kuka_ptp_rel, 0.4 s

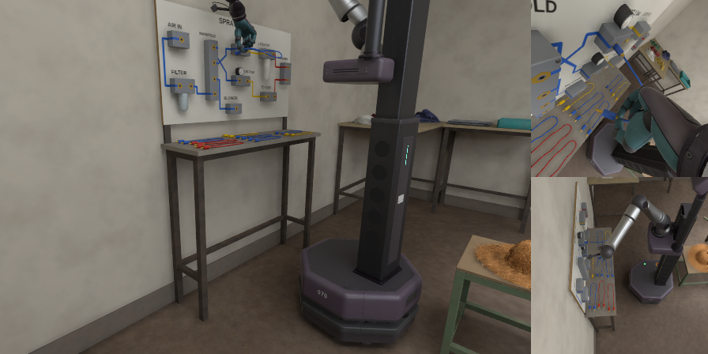R joints -29 40 29 75 -45 93 130, 477 294 1163, -4 3 -100, 37 -93 -4, 0, tips 17 36 106, 19 52 108, 7 45 63, -10 43 56, -22 42 51. Torso joints 813. Base. Camera -670 1207 996, 71 -66 -25, -67 -74 2

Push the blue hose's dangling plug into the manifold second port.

PTP_REL {A1 -1.05, A2 4.34, A3 -1.63, A4 -3.95, A5 3.19, A6 -8.17, A7 13.80}
GRIP(0.2)
